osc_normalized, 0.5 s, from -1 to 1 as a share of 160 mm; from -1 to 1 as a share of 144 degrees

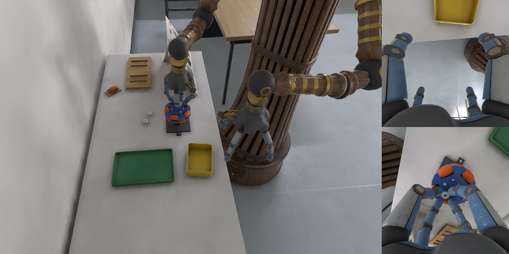R 614 -123 133, 0 0 -100, 55 -84 0, 26, tips 0 -23 179, 23 0 179, 0 23 179, -23 0 179. L 642 266 197, 0 0 -100, 0 -100 0, 195, tips 0 110 179, 110 0 179, 0 -110 179, -110 0 179. Base. Camera 1257 544 991, -49 -45 -75, -69 72 2

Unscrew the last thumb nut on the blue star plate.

[-0.004, 0.000, -0.039, 0.004, -0.001, -0.352, 0.82, 0.000, 0.025, 0.000, -0.031, 0.000, 0.000, 0.000, -0.037, 0.000, 0.035, 0.000, 0.004, 0.000, 0.000, 0.000, 0.000, 0.000, 0.000, -1.00, 0.000, 0.000, 0.000, 0.000, 0.000, 0.000, 0.000, 0.000, 0.000, 0.000, 0.000, 0.000, 0.000, 0.000, 0.000]
